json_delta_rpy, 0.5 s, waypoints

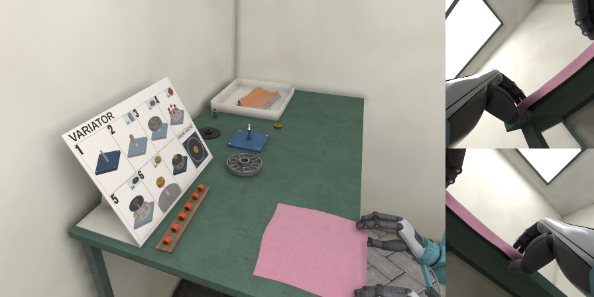R 556 -90 1, 98 0 -19, 19 0 98, 24, tips 15 19 125, 21 61 125, 4 56 126. L 556 111 0, 98 0 -20, -20 0 -98, 20, tips 15 -23 125, 21 -57 125, 5 -58 126. Base. Camera 668 564 565, 32 -80 -50, -93 -36 0

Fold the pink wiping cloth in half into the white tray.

{"right": {"position": {"x": -0.4, "y": 0.1, "z": -0.1}, "grip": 0.18, "thumb": {"thumb_x": 0.1, "thumb_y": 0.4, "thumb_z": -0.5}, "index": {"index_x": 0.0, "index_y": -10.9, "index_z": -0.6}, "middle": {"middle_x": -0.1, "middle_y": -4.0, "middle_z": -0.8}}, "left": {"position": {"x": 0.4, "y": 0.1, "z": 0.0}, "grip": 0.00, "thumb": {"thumb_x": 0.1, "thumb_y": -0.3, "thumb_z": -0.1}, "index": {"index_x": 0.1, "index_y": 10.0, "index_z": -0.5}, "middle": {"middle_x": -0.1, "middle_y": 10.6, "middle_z": -0.2}}}
